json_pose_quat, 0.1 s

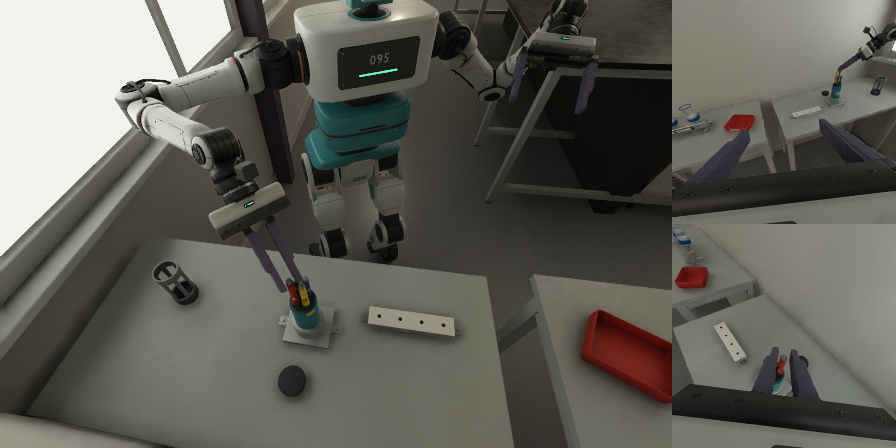R 561 -327 1004, 69 23 -68, 32 -95 0, 22. L 352 331 1113, 70 -57 -42, -62 -78 2, 128. Base. Camera 842 -303 1487, -61 15 -78, 29 96 -4
{"right": {"position": [0.561, -0.327, 1.004], "rotation": [0.063, -0.905, -0.151, -0.393], "gripper": 0.022}, "left": {"position": [0.352, 0.331, 1.113], "rotation": [0.186, 0.798, -0.274, 0.503], "gripper": 0.128}, "base": [0.000, 0.000, 0.000]}

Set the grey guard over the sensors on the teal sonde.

{"right": {"position": [0.555, -0.329, 1.016], "rotation": [0.063, -0.905, -0.151, -0.392]}}
